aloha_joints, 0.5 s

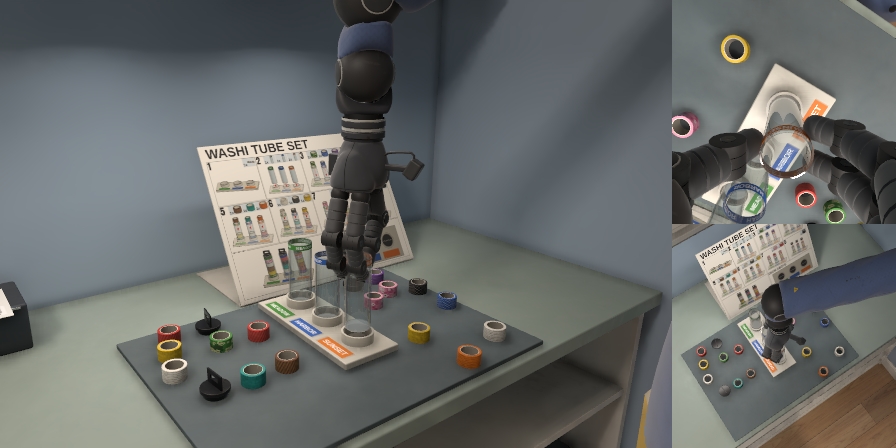R joints 101 25 -121 101 -61 4 40, 752 -95 148, 0 1 -100, -57 82 1, 30, tips 0 -27 176, 15 25 178, -15 27 178. Torso joints 845. Base. Camera 80 304 442, 84 -45 -29, -47 -88 1
[1.755, 0.430, -2.120, 1.761, -1.073, 0.076, 0.692, 0.20, 0.000, -0.027, 0.176, 0.015, 0.025, 0.178, -0.015, 0.027, 0.178, 0.845, 0.000, 0.000, 0.000]

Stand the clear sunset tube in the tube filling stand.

[1.744, 0.438, -2.120, 1.764, -1.060, 0.064, 0.688, 0.10, 0.000, -0.022, 0.175, 0.015, 0.019, 0.177, -0.015, 0.022, 0.177, 0.845, 0.000, 0.000, 0.000]
